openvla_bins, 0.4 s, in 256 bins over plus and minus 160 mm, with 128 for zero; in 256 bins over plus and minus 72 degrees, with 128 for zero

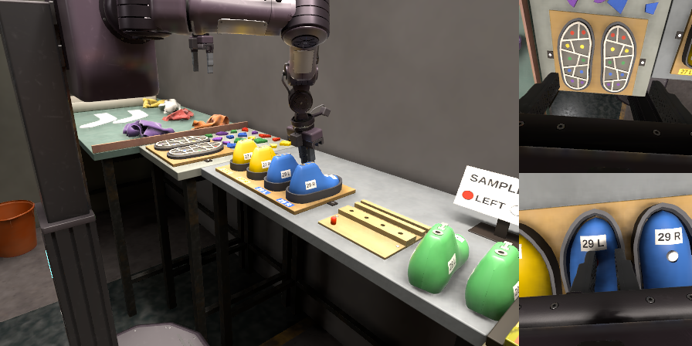R 152 -30 1101, 17 87 46, 59 28 -75, 22. L -221 -405 1371, 0 94 35, 59 28 -76, 110. Base. Camera 430, 0 -94 -35

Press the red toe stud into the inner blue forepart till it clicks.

128 132 130 128 128 128 51 128 128 128 128 128 128 255 128 128 128
